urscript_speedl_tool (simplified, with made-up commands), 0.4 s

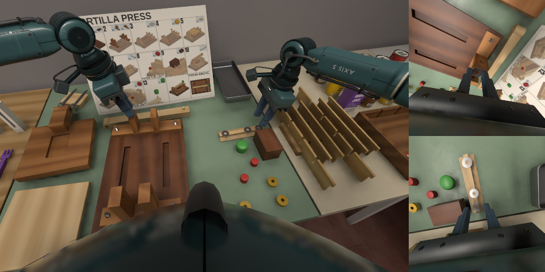R 174 443 432, -20 98 -5, -22 0 98, 33. L -204 372 397, 19 98 7, -35 0 94, 23. Base. Head 0 51. Camera 504, 0 78 63, 100 0 0

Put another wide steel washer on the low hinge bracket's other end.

right: speedl(in_tool([0.000, 0.000, 0.003, 0.01, 0.00, 0.01]), a=5)
right: rq_move(179)
left: speedl(in_tool([0.173, 0.046, 0.067, 0.00, 0.01, -0.08]), a=5)
left: rq_move(254)
set_base([0.000, 0.000, 0.000])
set_head([0.00, 0.00])
